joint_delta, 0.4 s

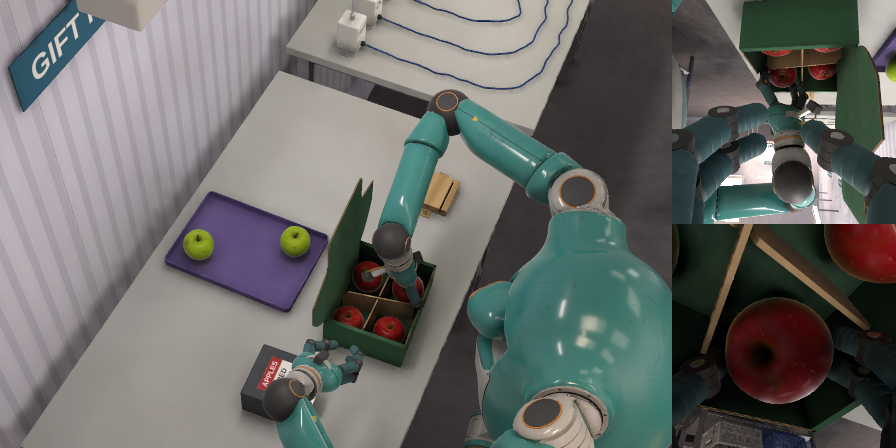R joints 84 55 -87 121 -91 89 -38, 312 -188 66, -20 -24 -95, 53 -84 11, 61, tips 0 -43 145, 12 37 147, -12 33 146. L joints 65 66 -50 104 -48 67 23, 401 92 226, -24 -78 -57, 96 -29 1, 22, tips 0 20 146, 12 -19 146, -12 -19 146. Torso joints 480. Base. Camera 261 933 1763, 11 -59 -80, -97 -24 4

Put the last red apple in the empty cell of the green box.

R489496488516462492516499t500499500i500501500m500501500 L500500500500500500500501t500500500i500500500m500500500 B500500500
